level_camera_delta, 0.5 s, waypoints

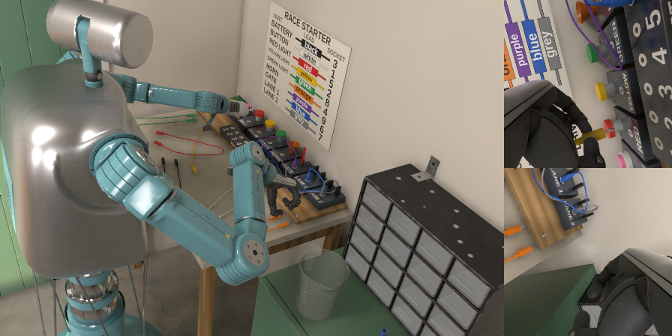R 175 860 1014, 26 91 -33, 79 0 61, 12, tips 18 28 107, 17 66 108, 6 44 75. L 31 869 1583, 4 55 83, -100 6 1, 1, tips 18 -35 106, 19 -56 108, 7 -45 63. Base. Camera 994, 5 58 82, 100 -9 0

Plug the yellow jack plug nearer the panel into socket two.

R500500500500500500501t500499500i500500500 L502533504502501500499t500496498i500505498m500500500 B500500500
